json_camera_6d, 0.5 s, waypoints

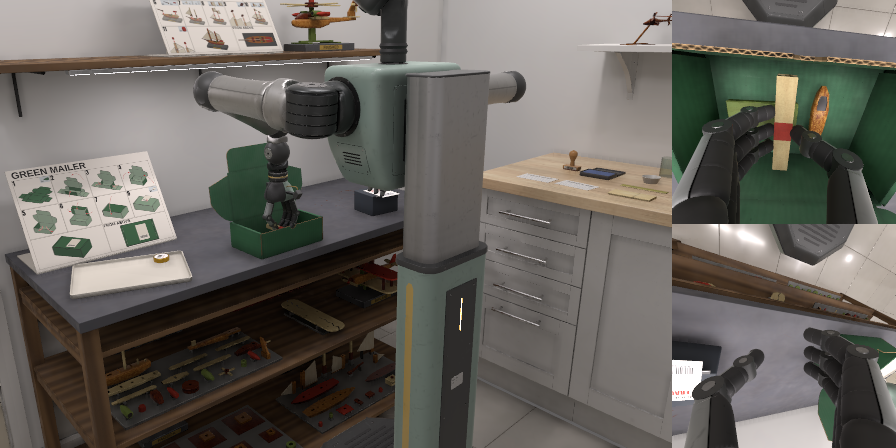R 145 -114 1928, -36 91 20, -41 4 -91, 46, tips 0 -33 145, 23 31 147, 0 31 147, -23 31 147. L -173 7 1828, 1 95 31, -73 22 -65, 16, tips 0 16 143, 23 -18 146, 0 -18 146, -23 -18 146. Base. Camera 1423, -1 -95 -31
{"right": {"position": [0.145, -0.114, 1.928], "rotation": [0.839, 0.405, -0.364, -0.412, 0.035, -0.910], "gripper": 0.046, "thumb": [0.000, -0.033, 0.145], "index": [0.023, 0.031, 0.147], "middle": [0.000, 0.031, 0.147], "ring": [-0.023, 0.031, 0.147]}, "left": {"position": [-0.173, 0.007, 1.828], "rotation": [0.686, 0.216, -0.695, -0.727, 0.216, -0.651], "gripper": 0.016, "thumb": [0.000, 0.016, 0.143], "index": [0.023, -0.018, 0.146], "middle": [0.000, -0.018, 0.146], "ring": [-0.023, -0.018, 0.146]}, "base": [0.000, 0.000, 0.000]}

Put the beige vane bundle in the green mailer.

{"right": {"position": [0.145, -0.114, 1.927], "rotation": [0.839, 0.405, -0.364, -0.412, 0.037, -0.910], "gripper": 0.046, "thumb": [0.000, -0.032, 0.145], "index": [0.023, 0.031, 0.147], "middle": [0.000, 0.031, 0.147], "ring": [-0.023, 0.031, 0.147]}, "left": {"position": [-0.173, 0.030, 1.836], "rotation": [0.681, 0.222, -0.698, -0.733, 0.220, -0.644], "gripper": 0.002, "thumb": [0.000, 0.013, 0.142], "index": [0.023, -0.016, 0.146], "middle": [0.000, -0.015, 0.145], "ring": [-0.023, -0.016, 0.146]}, "base": [0.000, 0.000, 0.000]}
